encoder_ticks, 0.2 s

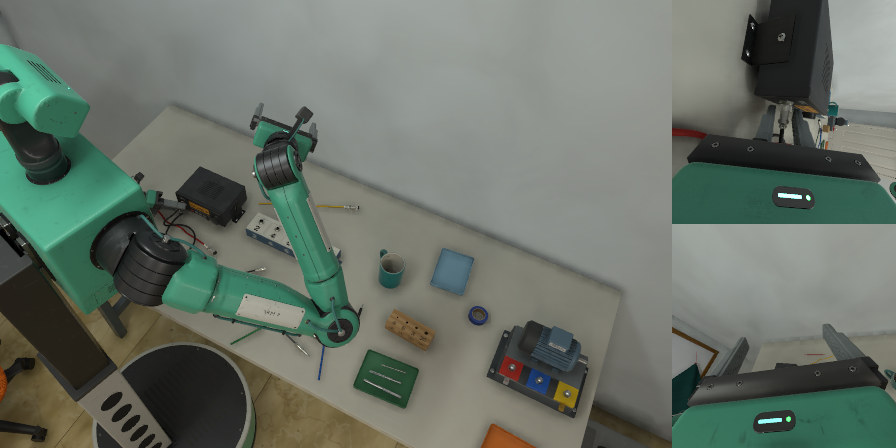R joints 44 38 -4 140 -113 84 41, 495 -181 1518, 71 63 -31, 54 -77 -34, 110. L joints -15 43 -31 85 -18 17 -65, 418 301 847, 70 -56 -45, 13 -51 85, 25. Torso joints 915. Base. Camera -119 -868 2388, 45 39 -81, 68 -74 2
2554,2482,1999,3641,766,3009,2517,110,1876,2542,1700,3017,1849,2246,1303,25,915,0,0,2048

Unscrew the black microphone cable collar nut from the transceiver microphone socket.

2554,2482,1999,3641,766,3009,2517,110,1881,2553,1683,3034,1841,2206,1308,32,915,0,0,2048
